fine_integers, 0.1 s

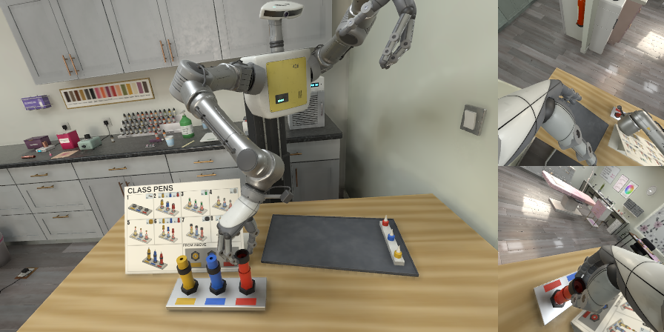R 641 -546 137, 0 0 -100, 4 -100 0, 29, tips 15 27 134, 26 72 135, 7 72 135, -11 47 60. L 693 -204 586, -42 -54 -73, -79 -17 59, 104, tips 9 10 133, 25 -112 135, 6 -113 135, -11 -113 131. Base. Camera 1109 -708 593, -83 38 -40, 46 88 -12
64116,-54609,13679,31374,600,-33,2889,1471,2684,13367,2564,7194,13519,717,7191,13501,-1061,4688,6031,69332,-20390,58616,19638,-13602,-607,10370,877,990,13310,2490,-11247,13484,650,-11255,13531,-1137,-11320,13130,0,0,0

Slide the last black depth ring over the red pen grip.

64054,-54565,11572,31377,614,-55,1340,1666,5612,12429,2385,5650,13077,600,5807,12970,-1060,4696,6033,69344,-20381,58609,19637,-13599,-607,10370,877,987,13310,2492,-11247,13484,650,-11253,13532,-1137,-11320,13130,1,-1,-3
